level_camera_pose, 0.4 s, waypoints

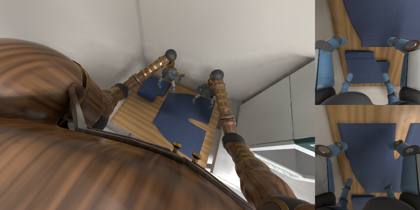R 407 814 464, 7 100 -4, -95 6 -31, 161, tips 0 -89 179, 92 0 179, 0 92 179, -92 0 179. L 108 770 599, 7 100 -4, 31 -6 -95, 159, tips 0 89 179, 90 0 179, 0 -90 179, -89 0 179. Base. Camera 971, 0 90 44, 100 0 0
R602704366507600496405506469161t500500500i500500500m500500500r500500500 L527692400507600496531494405159t500500500i500500500m500500500r500500500 B500500500

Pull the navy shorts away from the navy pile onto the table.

R609706367511599494405509469145t500509500i491500500m500491500r509500500 L529697399511599494530491405146t500495500i492500500m500508500r508500500
